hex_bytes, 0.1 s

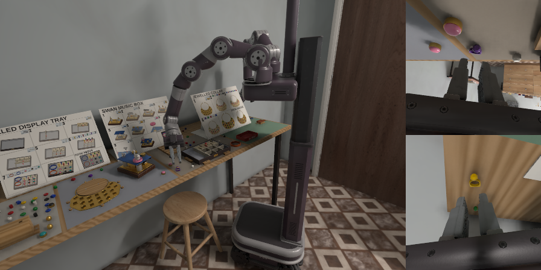R 254 434 1670, -32 89 31, -51 12 -85, 20. L -158 454 859, 14 69 -71, 98 -1 19, 20. Base. Camera 497, -3 36 93, 100 7 0

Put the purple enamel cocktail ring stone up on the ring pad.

8058007EF7F973183CC99800800800800800800C93800800800
